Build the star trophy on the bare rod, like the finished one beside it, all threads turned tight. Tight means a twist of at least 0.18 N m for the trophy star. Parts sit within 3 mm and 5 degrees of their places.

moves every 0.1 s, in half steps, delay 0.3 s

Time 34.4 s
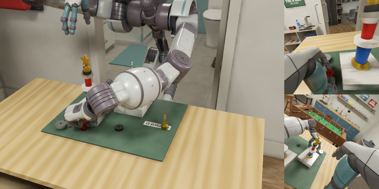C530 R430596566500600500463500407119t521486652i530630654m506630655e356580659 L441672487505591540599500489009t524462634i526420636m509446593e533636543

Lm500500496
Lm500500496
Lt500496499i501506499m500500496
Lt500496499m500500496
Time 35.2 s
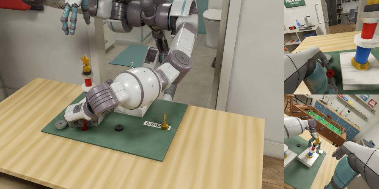C530 R430596566500600500463500407119t521486652i530630654m506630655e355580659 L441672486505591540599500489009t525464633i527424636m509446584e533636543

Ri494500499m503446442 Li501506497m500499498
Rm503474455
Ri499500500 Lm500498498
Rm500499493
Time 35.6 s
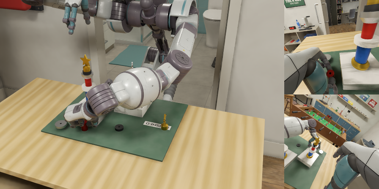C530 R430596566500600500463500407089t521486652i523629653m507561615e355580659 L441672487505591540599500489009t525464633i527424636m509446580e534636543

Rm500500498
hold
R500502498t500502501i500492502 L500496500
R498514486t500505501i500488502 L504480497
R494528469t500508501i500486501 L511458493
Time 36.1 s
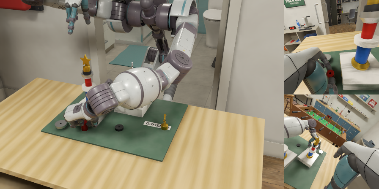C530 R430596566500600500463500407085t521486652i522629653m509555593e355580659 L441672486505591540599500489010t525464633i527424636m509444578e534636543

R489542454500496496500t500510501i500489500 L525430493
R490548448499494492500t500512501i500490500 L539412497
R488548446497492492500i500490499 L552400506e558468485
R488548448497490492500i500489494 L560402521e574476485
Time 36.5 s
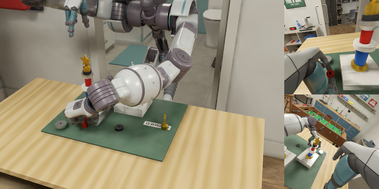C530 R429599562500600501463500407073t521491653i522615655m509555593e356581657 L442666486505591540599500489010t525464633i527424636m509444578e534634543

R488550448497490490500t500502498i501489488 L566408534e586486488
R488548446497492490500t500505499i501495492 L567414544
R488550446497492490500t500508499i501497492 L568420555
R486550446497490490500t500508498 L567424560
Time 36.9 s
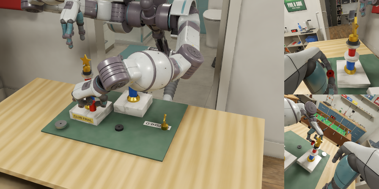C530 R427609551506600500469502405055t522502654i522601651m509555593e354589654 L453647488505592539599500489010t525464633i527424636m509444578e544629540

R486550446497490490500t500509493e497534492 L567426564
R488548446495492489500t500507492e499530490 L564426568e578492503
R488550446495492489500t500505492 L564430572e578492507
R488550446497492490500t501504491 L566432574e573490509
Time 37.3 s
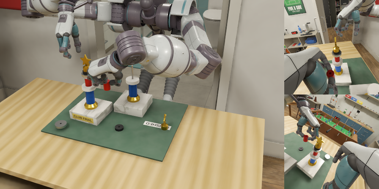C530 R425619540513599500475503403044t522511652i523596641m509555593e354596652 L466631499504592539599500489010t525464633i527424636m509444578e562628539

R488550446497490490500t500502501i500497500m500500499 L565448578e571498511
R489550444497490490500t500500499i500500501m500499500 L561462580
R488550446497492490500t501501498i500501500 L548486570
R488550446497492492500 L532506554
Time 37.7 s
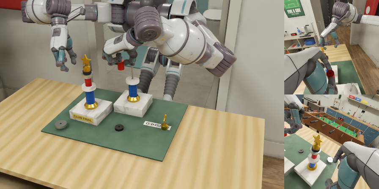C530 R422629529520598499481503402036t522519641i523596641m509555593e354603649 L479617513504592539599500489010t525464633i527424636m509444578e578627540

R486550446497492492500 L515514528
R487552444497492490500t500500499 L505512509
R486552446497492490500m500501500
R488552446495492489500 L498504500
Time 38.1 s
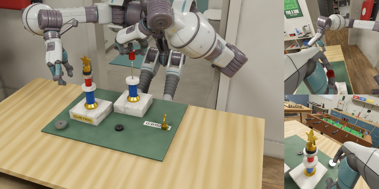C530 R421639518527596499488503401034t523520640i523596641m509554593e355610644 L488615526504592539599500489010t525464633i527424636m509444578e591629543

R490552446495492489500
R490552446497492490500
R492552447497490490500 L500500500
R494552449497492492500e522530468
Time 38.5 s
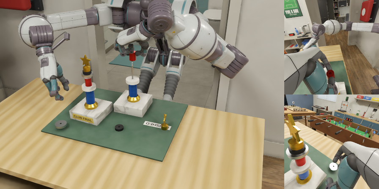C530 R418649507534594500495502400035t523520639i523596641m509555593e358617639 L488616526504591540599500489010t525464633i527424636m509444578e592630543

R495550455499494494500
R497538461
R499526478
hold
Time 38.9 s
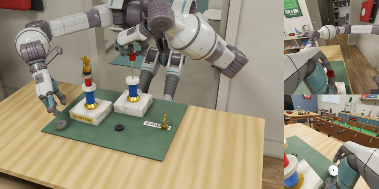C530 R417659497540592501501501400035t523520639i523596641m509555593e362625632 L488616526504591540599500489010t525464633i527424636m509444578e592630543

hold
hold
R500500500498500500500
R500500500
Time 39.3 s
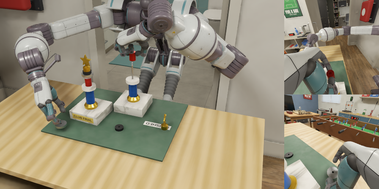C530 R417664493541591501502501400035t523520639i523596641m509555593e365628628 L488616526504591540599500489010t525464633i527424636m509444578e592630543

L498504498
L497506496
L496510498
L498510498
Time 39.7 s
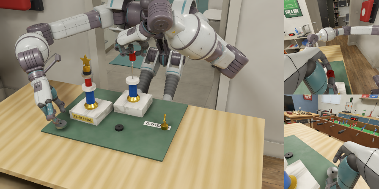C530 R417664493541591501502500400035t523520639i523596641m509555593e365628628 L488616526504591540599500489010t525464633i527424636m509444578e592630543

L500512500
L502512500
L500512500
L500510500
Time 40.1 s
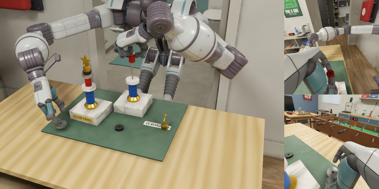C530 R417664493541591501502500400035t523520639i523596641m509555593e365628628 L488618526504591540599500489010t525464633i527424636m509444578e592632543

hold
hold
L500500500
hold
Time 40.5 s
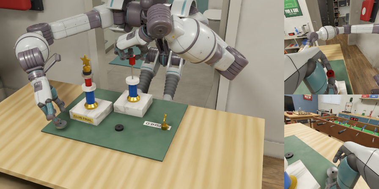C530 R417664493541591501502500400035t523520639i523596641m509555593e365628628 L488620526504591540599500489010t525464633i527424636m509444578e592633543

hold
R498506496 L500512500
R497516490 L500528500
R495530487 L500552500e515522508
R497540490 L500570498e521530511
R499538494 L500570500
R500528498t500501499i500499499 L500556500t499496498
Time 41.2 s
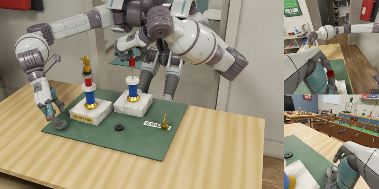C530 R416665492541591501502500400035t523520639i523596641m509555593e365629628 L488622526504591540599500489010t525464633i527424636m509444578e593634544

R500514500t501504494i501495494 L500530500t499498499i500503499
R500508502t501507494i502492495 L500514500t500501500i500499500
R502506500t501510495i502490496 L500504500
R504508500t500509498i501490499
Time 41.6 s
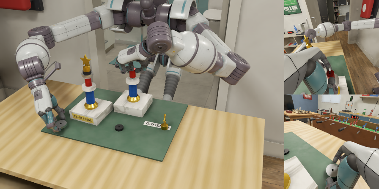C530 R416672490541591501502500400035t523520639i523596640m509555593e366632627 L488635526504591540599500489010t525464633i527424636m509444578e596640546

R504508500t500496503i500499500 Lt500501500i500499500
Rt500497503i500498499m500500499 Lt500503500i500498500
Rt501500502i501496498m500499496 Lt500507500i499493500m500501502
Rt500504499 Li499492499m500501507
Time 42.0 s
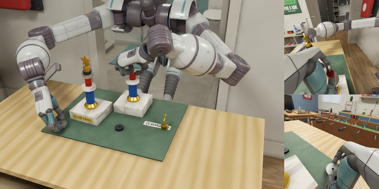C530 R416673491541591500502500400023t524528633i525588635m509555593e366633627 L488637526504591540599500489012t525465633i527422636m509444578e596641546

Rt500503499i500498499m500500496 Lt500502500i499495499
Rt500505496i500497500m500500496 Lt499498500m500500507
Rm500500496 Lt500497500m500500507
Rm500500496 Lt500498500m500500507
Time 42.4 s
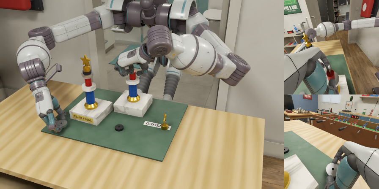C530 R417674491541591501502500400025t524525636i525586634m509554590e366633627 L488637526504591540599500489020t525471633i526416636m509445581e597641546

Rt500502499 Lm500501505
Ri501495499
R498488504 L504496486m500500501
R495470509 L510492467t500501500i500499500
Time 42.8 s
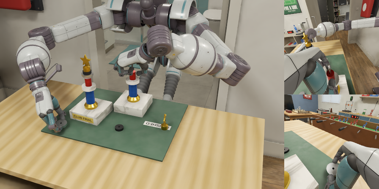C530 R417674491541591501502500400023t524527633i525587635m509554585e366633627 L488637526504591540599500489019t524469633i526414635m509445591e596641546

R493442523 L522492450500492500500t500504500i499497500
R493420541500502500500 L533496444502480500500
R493406556500508500500t500502499 L543502445504468502500
R501402563500512500500e463448554 L546508451503462504500e562502524
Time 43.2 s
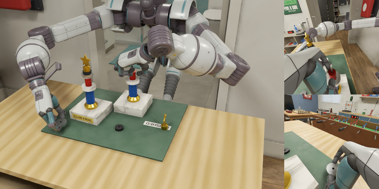C530 R416671491541591501502500400023t524527634i525587636m509554584e366632628 L488637523504591540599500489019t524469633i526414635m509446593e596641546

R506404567498514500500t500503499i501494499m500500499e465446556 L548514455505460505500e569504528
R512406568498514500500m500501498 L547518459506460503500
R516412568500512500500t500504498i501493498m500501497 L547522461506458503500
R522412569500512500500m500501497 L545524463504458502500
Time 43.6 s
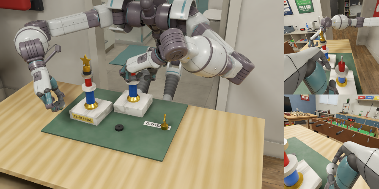C530 R415654501541591498497499400023t524527634i525587636m509554584e359624636 L495637512495590543600502508024t524472633i525412635m509446593e603641548

R528412568500512500500t500505498i501492497m500500497 L547524463503458504500
R536412569500512500500m500500498 L546526465505460505500
R546418566500510500500e493456523 L548526466506460503500
R557422563500510500500e498450516 L546528467506460503500
